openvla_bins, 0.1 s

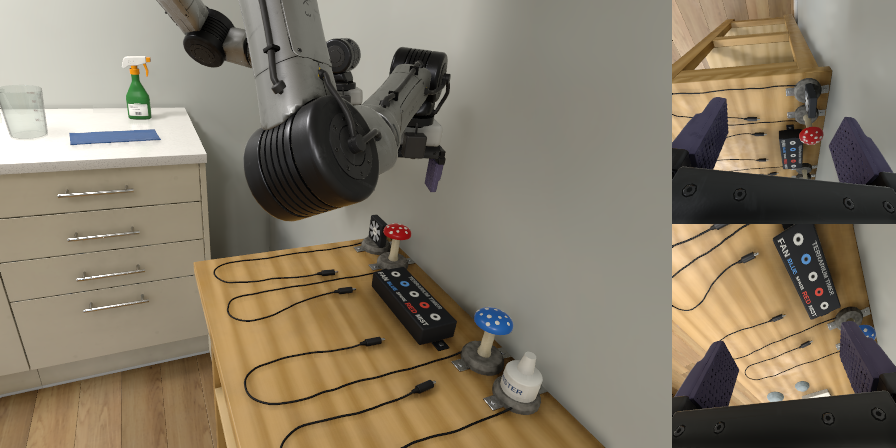R 111 -74 749, -7 87 48, 99 2 12, 94. L 9 -215 1050, -1 91 41, 99 -5 14, 94. Base. Camera 1375, 8 -89 -45

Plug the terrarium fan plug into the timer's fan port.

121 131 134 129 114 116 146 128 128 128 128 128 128 255 128 128 128
